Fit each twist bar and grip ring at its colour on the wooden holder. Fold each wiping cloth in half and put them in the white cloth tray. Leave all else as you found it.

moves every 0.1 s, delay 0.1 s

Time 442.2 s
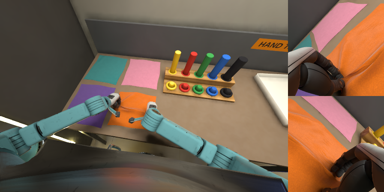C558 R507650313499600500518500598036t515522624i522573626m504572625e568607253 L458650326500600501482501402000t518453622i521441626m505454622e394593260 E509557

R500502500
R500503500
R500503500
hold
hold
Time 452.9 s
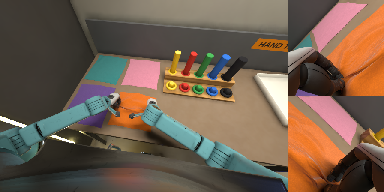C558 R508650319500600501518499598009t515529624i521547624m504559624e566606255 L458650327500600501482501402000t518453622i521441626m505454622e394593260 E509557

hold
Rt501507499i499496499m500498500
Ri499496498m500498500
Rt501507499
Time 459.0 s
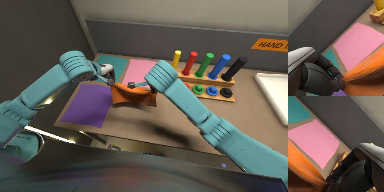C558 R510605326500600500513500599002t513531624i521544623m504553624e562595273 L459605333500600500486500401000t519453622i521441626m505454623e394583278 E509557

hold
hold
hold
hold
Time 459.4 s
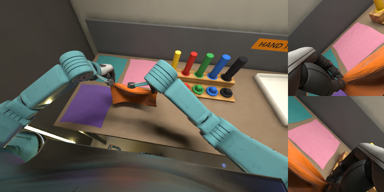C558 R510605326500600500513500599002t513531624i521544623m504553624e562595273 L459605333500600500486500401000t519453622i521441626m505454623e394583278 E509557

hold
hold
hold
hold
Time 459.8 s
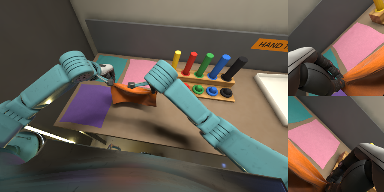C558 R510605326500600500513500599002t513531624i521544623m504553624e562595273 L459605333500600500486500401000t519453622i521441626m505454623e394583278 E509557

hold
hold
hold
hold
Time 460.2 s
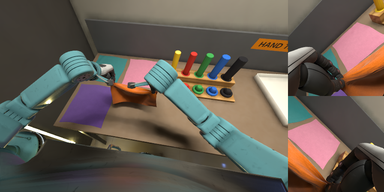C558 R510605326500600500513500599002t513531624i521544623m504553624e562595273 L459605333500600500486500401000t519453622i521441626m505454623e394583278 E509557

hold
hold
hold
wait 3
R507499499501500500500 L507499499501499500500
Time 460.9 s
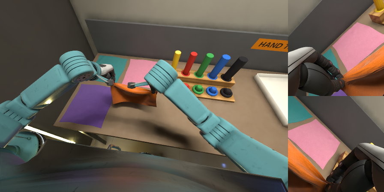C558 R510605326500600500513500599002t513531624i521544623m504553624e562595273 L459605333500600500486500401000t519453622i521441626m505454623e394583278 E509557

R516498498502500500500 L515498497502499500500
R525498498503499499500 L524497496503499500500
R530497497504499499500 L530497495504499500500
R533497496504499499500 L532497494504499499500
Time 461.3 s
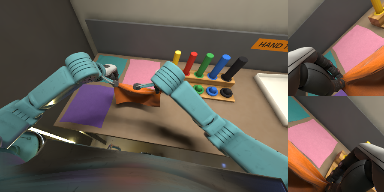C558 R515604326500600503512497599002t513531624i521544623m504553624e567596272 L464604333500600502488502401000t519453622i521441626m505454623e399586281 E509557

R533497496504498500500 L532496494504499499500
R533497497504498500500 L532496494504499500500
R533498496504499499500 L532497494505499500500
R532497496504499499500e531497485 L532498494504498499500
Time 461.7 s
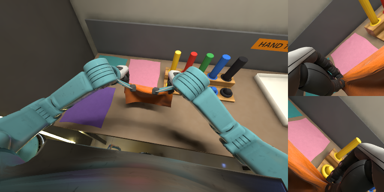C558 R528603325500600508510492599002t513531624i521544623m504553624e580597266 L477603331501600508489508401000t519453622i521441626m505454623e412590286 E509557

R531497496504499499500 L531497494504498499500
R529497497503499499500 L529497495504499500500e527501508
R526498497503499499500 L525498495503500500500e522500507
R520498498 L519498496502499499500
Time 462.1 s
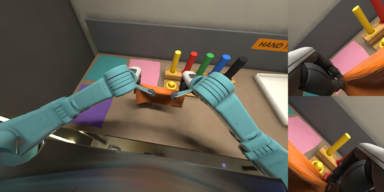C558 R543602324501599515509485599002t513531624i521544623m504553624e593596259 L492602329501599515492515401000t519453622i521441626m505454623e425592289 E509557

R514499499502500500500 L513499498502499499500
R507499500 L507499499
hold
R500500499
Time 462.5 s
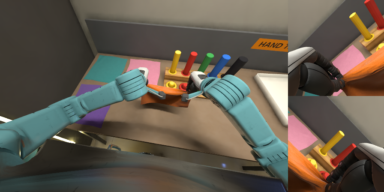C558 R549601324501598518508482598002t513531624i521544623m504553624e598595255 L498601328501598517493517402000t519454622i521441626m505454623e431593290 E509557

hold
hold
hold
hold
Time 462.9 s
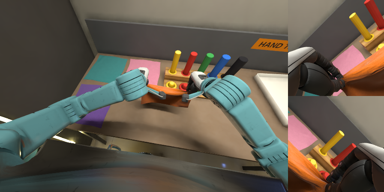C558 R549601323501598518508482598002t513531624i521544623m504553624e599595254 L498601328502598517493517402000t519454622i521441626m505454623e431593290 E509557

hold
hold
hold
B500498500
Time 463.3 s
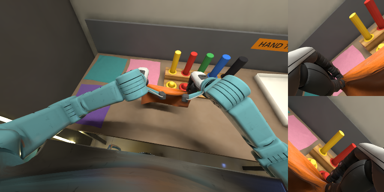C558 R549601323501598518508482598002t513531624i521544623m504553624e598595254 L498601328502598517493517402000t519454622i521441626m505454623e431593290 E509557

B500493500
B500487500
B501482500
B501476500
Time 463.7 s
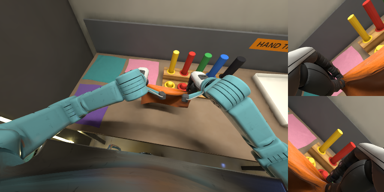C558 R549601323502598518508482598002t513531624i521544624m504553624e598595255 L498601328502598517493517402000t519454622i521441626m505454623e430593291 E509557

B501471500
B501466500
B501461501
B501456501
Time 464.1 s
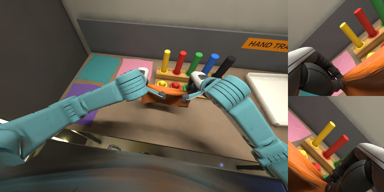C558 R549601323502598518508482598002t513532624i521545624m504553624e599595255 L498601328502598517493517402000t519454622i521441626m505454623e431593290 E509557

B502452500
B502448500
B502444500
B502441500
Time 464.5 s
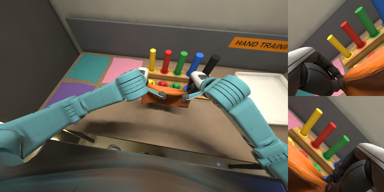C558 R549601323502598518508482598002t513532624i521545624m504553624e595595255 L498601328502598517493517402000t519453622i521441626m505454623e428593291 E509557

R501500500 B502438500
B502435501
B502432501
B502431500
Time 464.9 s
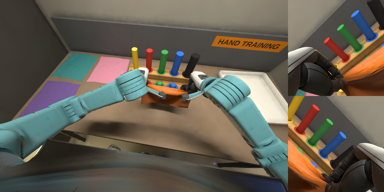C558 R549601324502598518508482598002t513532624i521545624m504553624e595595255 L498601328502598517493517402000t519453622i521441626m505454623e427593291 E509557

B502430500
B502428500
B503428500
B503428501
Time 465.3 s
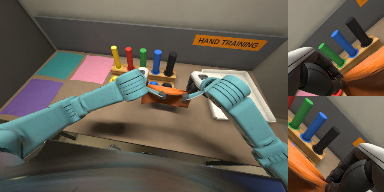C558 R549601324502598518508482598002t513532624i521545624m504553624e595595255 L498601328502598517493517402000t519453622i521441626m505454623e427593291 E509557

B502428501
B502429500
B502430500
B502432500
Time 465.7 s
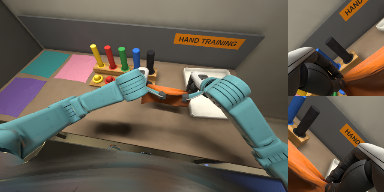C558 R549601324501598518508482598002t513532624i521545624m504553624e594595255 L498601328502598517493517402000t519454622i521441626m505454623e427593291 E509557

B502434500
B502436501
B502439501
B502443500
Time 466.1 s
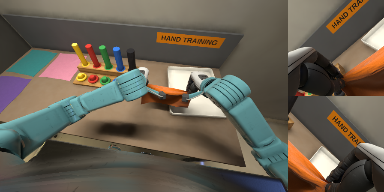C558 R549601324501598518508482598002t513532624i521545624m504553624e598595255 L498601328501598517493517402000t519454622i521441626m505454623e431593290 E509557

B502447500
B502450500
B502454500
B501459500
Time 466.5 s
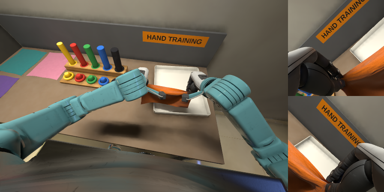C558 R549601324501598518508482598002t513532624i521545624m504553624e596595255 L498601328501598517493517402000t519454622i521441626m505454623e428593291 E509557

B501464500
B501469500
B501474501
B501479501
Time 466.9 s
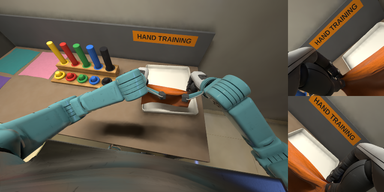C558 R549601324501598518508482598002t513532624i521545624m504553624e597595255 L498601328501598517493517402000t519454622i521441626m505454623e429593291 E509557

B500485500
B500491500
hold
hold
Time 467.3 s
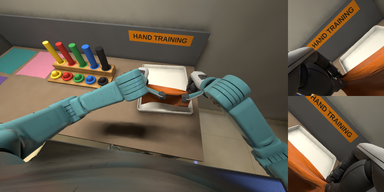C558 R549601324501598518508482598002t513532624i521545624m504553624e598595255 L498601328501598517493517402000t519454622i521441626m505454623e430593291 E509557

hold
hold
hold
hold
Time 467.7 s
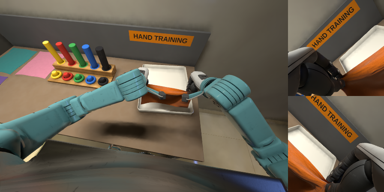C558 R549601324501598518508482598002t513532624i521545624m504553624e598595255 L498601328502598517493517402000t519454622i521441626m505454623e431593290 E509557

hold
hold
hold
hold
hold
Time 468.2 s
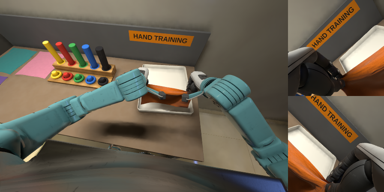C558 R549601324501598518508482598002t513532624i521545624m504553624e598595255 L498601328502598517493517402000t519454622i521441626m505454623e431593290 E509557

hold
hold
R501500507 L501500507
R503501516501500500500 L503501516501500500500
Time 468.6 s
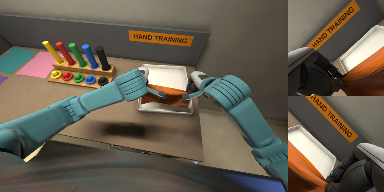C558 R549601324501598518508482598002t513532624i521545624m504553624e598595255 L498601328502598517493517402000t519454622i521441626m505454623e431593290 E509557

R504502524 L504502524502500500500
R505502529502499500500 L505502528502500500500
R506501531503499500500 L505502530502500500500
R506501532 L505501531502500499500
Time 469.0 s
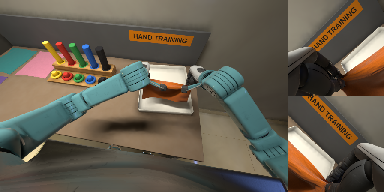C558 R550602333501598519508481598002t513532624i521545624m504553624e597594258 L499602337501598519493519402000t519454623i521441626m505454623e432591292 E509557

R505502532502500500500 L505501531502499499500
R505502532503500499500 L505502531503499500500e504491509
R506502531 L506502531503500500500
R506501531503499500500 L505502531
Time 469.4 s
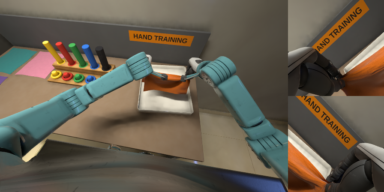C558 R553603348502597522507478597002t513532624i521545624m504553624e595592263 L501603352501597522494522403000t519454623i521441626m505454623e434588296 E509557

R506501532 L505502531502500499500
R505502532503499500500 L505501531503500499500
R505502532t502508498 L505501531503500500500
R506502532503500500500 L505501531503500500500
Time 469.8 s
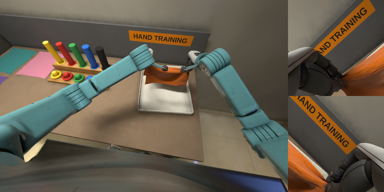C558 R555603362502597525506475597002t514532624i521545624m504553624e592589269 L503603365501597525494525403000t519454623i521441626m505454623e437585299 E509557

R506501531503500500500e494489515 L506502531503500499500
R505501531 L506502532503500499500
R505501532502499500500 L505502531503499500500
R506503532503499500500 L505502531
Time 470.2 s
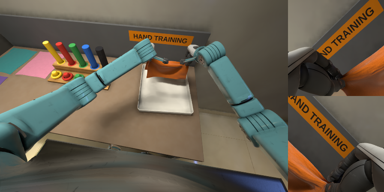C558 R557604376502596527506473596002t513532624i521545624m504553624e589585276 L505604379501596528494528404000t519454623i521441626m505454623e442581302 E509557

R506506530503500499500 L505506529502500500500
R505511526502500499500 L505511526
R503517517 L503517517502500499500
R501521509501500500500 L501520508
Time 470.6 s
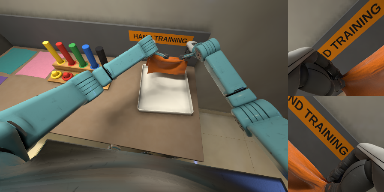C558 R559608387502595530505470595002t513532624i521545624m504553624e583580282 L507608390501596530495530405000t519454623i521441626m505454623e449576304 E509557

R500519503 L500519503501500500500
R500514501501500500500 L500514501e500501500
R500508500 L500508500e499500501
R500503500
